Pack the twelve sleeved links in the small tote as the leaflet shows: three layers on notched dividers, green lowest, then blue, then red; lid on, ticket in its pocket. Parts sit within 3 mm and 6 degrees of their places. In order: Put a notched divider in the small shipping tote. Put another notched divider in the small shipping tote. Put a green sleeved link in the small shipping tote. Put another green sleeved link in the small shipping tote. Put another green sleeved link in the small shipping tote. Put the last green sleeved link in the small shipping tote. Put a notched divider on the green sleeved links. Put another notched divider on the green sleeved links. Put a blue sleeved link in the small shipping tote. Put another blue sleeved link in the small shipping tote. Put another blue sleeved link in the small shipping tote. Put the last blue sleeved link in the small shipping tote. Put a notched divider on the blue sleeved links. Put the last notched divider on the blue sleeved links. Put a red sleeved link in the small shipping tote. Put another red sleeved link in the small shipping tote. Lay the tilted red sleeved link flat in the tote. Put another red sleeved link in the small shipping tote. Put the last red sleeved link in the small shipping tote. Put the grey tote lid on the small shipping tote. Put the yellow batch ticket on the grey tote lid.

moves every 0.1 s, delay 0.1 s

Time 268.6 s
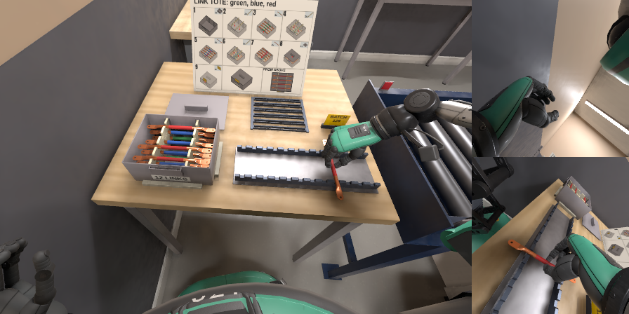C554 R567612329500600499400500505000t515536624i516557625m507544571r490540563l479539557e625533262 L432570261532438572589546500021t515471624i521436626m504435625r488435622l472433610e436570160 E490549

R500490500t501507498m500500497r500500497l500500498
R500495500m500500497r500500497l501501498
hold
Rm500500497r500501498l500501498
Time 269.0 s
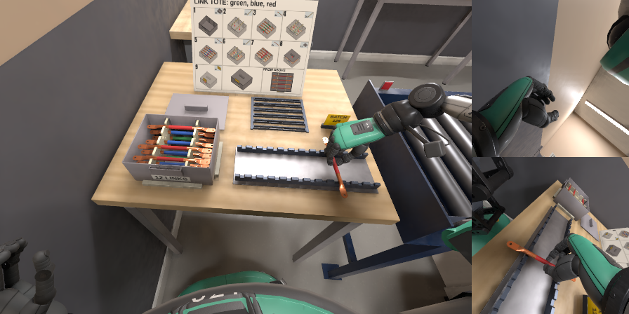C554 R567609329500600499400500505000t515536624i516557625m507544567r491540559l479540554e625532261 L432570261532438572589546500021t515471624i521436626m504435625r488435622l472433610e436570160 E490549

hold
Rm500500498l501499500
Rl501499500
hold
Rl501499500
Rr499500499
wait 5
R498495500500501500500
R494490501500503500500
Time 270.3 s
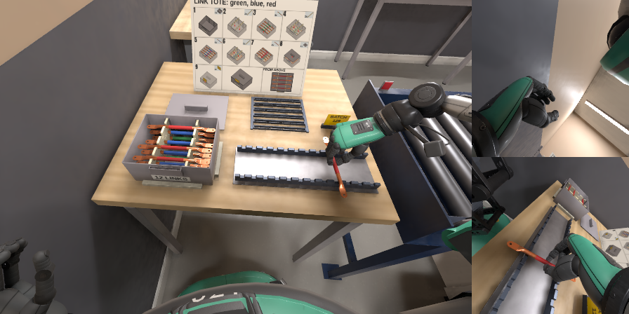C554 R567609329500600499400500505000t515536624i516557625m507544565r490541558l479539553e625532261 L432570261532438572589546500021t515471624i521436626m504435625r488435622l472433610e436570160 E490549

R484486502501507500500
R473484503501511501500
R462483505501516501500
R456484506501519501500
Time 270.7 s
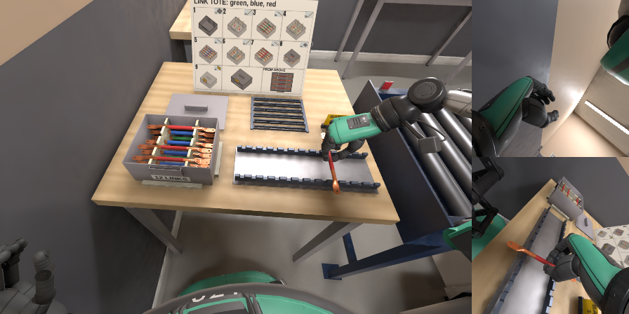C554 R559603330500600500401500516000t515536624i516557625m507544565r490541558l479539553e625532261 L432570261532438572589546500021t515471624i521436626m504435625r488435622l472433610e436570160 E490549

R453486507502520502500
R453487507502521502500
R452488507502521502500
R452489506501521502500e488518525
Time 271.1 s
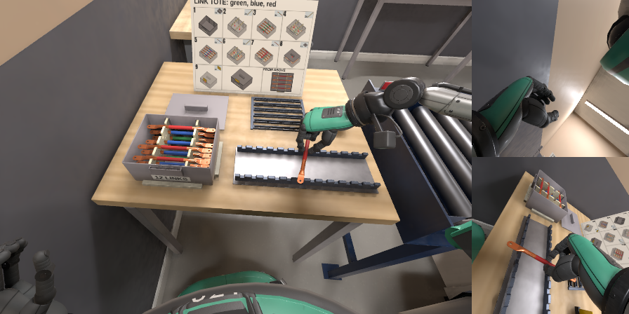C554 R543598332499600502408498539000t515536624i516557625m507544565r490541558l479539553e624535265 L432570261532438572589546500021t515471624i521436626m504435625r488435622l472433610e436570160 E490549

R452491506501521501500e485519530
R453491507502521501500
R453491507502521502500
R453491507502521502500
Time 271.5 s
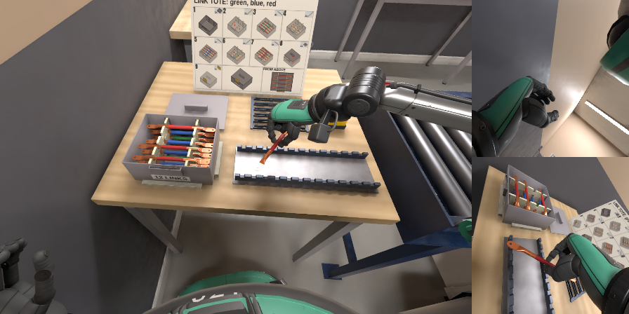C554 R524594335498600504423496563000t515536624i516557625m507544565r490541558l479539553e617542276 L432570261532438572589546500021t515471624i521436626m504435625r488435622l472433610e436569159 E490549

R452492506502521501500
R452493506502521501500
R452494506501521501500
R452494506501521501500
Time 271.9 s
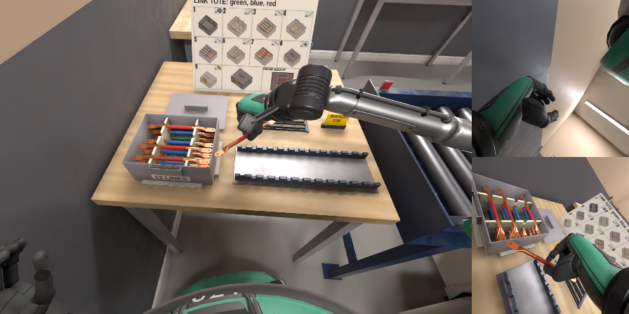C554 R505591337497600507444492582000t515536624i516557625m507544565r490541558l479539553e602553291 L432570261532438572589546500021t515471624i521436626m504435625r488435622l472433610e436569159 E490549

R452495506501521501500
R453496506502521500500e436510527
R453497506502521500500e434505522
R453498506502521500500e433503516
